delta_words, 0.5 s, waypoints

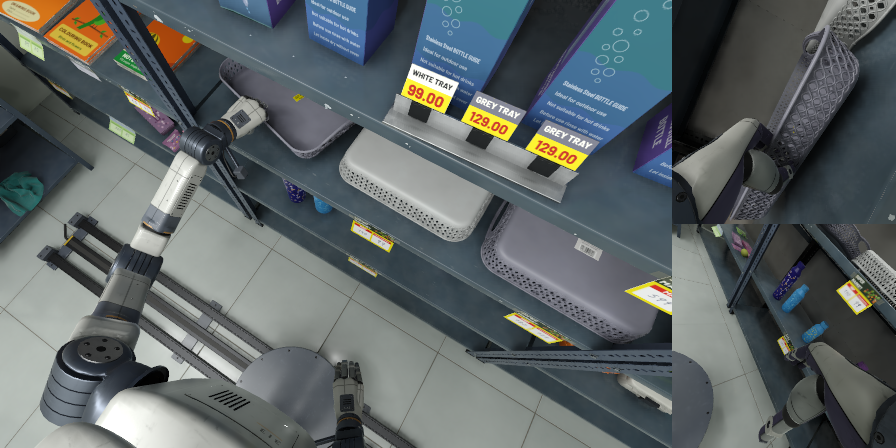R 1 1085 -91, 4 99 9, -8 -9 99, 96, tips 15 -12 123, 21 106 124, 4 106 125, -13 107 122, -28 104 102. L -215 829 603, 8 79 61, -77 44 -46, 0, tips 16 -36 123, 22 -49 125, 3 -48 125, -13 -47 122, -28 -50 109. Base. Camera 1767, -2 94 34, 100 2 0

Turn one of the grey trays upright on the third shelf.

R right 0 L left 2 up 2 near 3 tipaway 1 ccw 3 tipright 1t502472488i497518491m501507496r501504498l502502500
